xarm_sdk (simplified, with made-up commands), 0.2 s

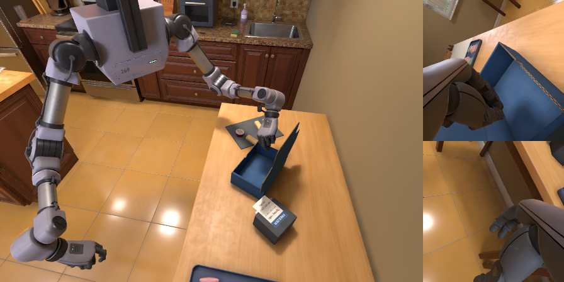R 439 -502 12, 3 -22 -97, 32 92 -20, 70, tips 15 4 124, 24 89 125, 5 89 125, -11 40 66, -27 38 59. L 546 326 122, 38 2 -92, -18 98 -5, 0, tips 15 -41 125, 21 -52 126, 5 -51 125, -11 -41 62, -27 -38 56. Base. Camera 910 -321 858, -54 46 -71, 65 76 0
right.set_servo_cartesian([438.9, -501.7, 12.4, -168.2, 5.5, 162.0])
right.set_gripper_position(620)
right.move_thumb(15.0, 4.0, 124.3)
right.move_index(24.4, 89.2, 125.3)
right.move_middle(5.0, 88.9, 125.3)
right.move_ring(-11.3, 39.7, 65.8)
right.move_little(-27.1, 37.8, 59.1)
left.set_servo_cartesian([545.9, 325.9, 121.6, -176.9, 22.1, -168.6])
left.set_gripper_position(0)
left.move_thumb(15.0, -41.0, 124.5)
left.move_index(20.8, -52.1, 125.6)
left.move_middle(5.0, -50.8, 125.1)
left.move_ring(-11.4, -40.7, 62.3)
left.move_little(-27.2, -38.3, 56.3)
base.move(0.0, 0.0, 0.0)

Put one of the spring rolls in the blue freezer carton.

right.set_servo_cartesian([438.4, -501.4, 12.2, -168.2, 5.5, 162.0])
right.move_thumb(14.9, 3.8, 124.4)
right.move_index(24.4, 89.4, 125.3)
right.move_middle(5.0, 89.1, 125.3)
right.move_ring(-11.4, 39.8, 65.7)
right.move_little(-27.3, 37.5, 58.5)
left.set_servo_cartesian([521.8, 338.4, 113.2, -176.9, 22.1, -170.5])
left.set_gripper_position(375)
left.move_thumb(15.0, -15.7, 125.0)
left.move_index(23.4, -82.0, 126.7)
left.move_middle(5.0, -77.4, 126.1)
left.move_ring(-11.4, -39.7, 65.8)
left.move_little(-27.2, -37.3, 58.9)
base.move(-0.1, 0.2, 0.0)
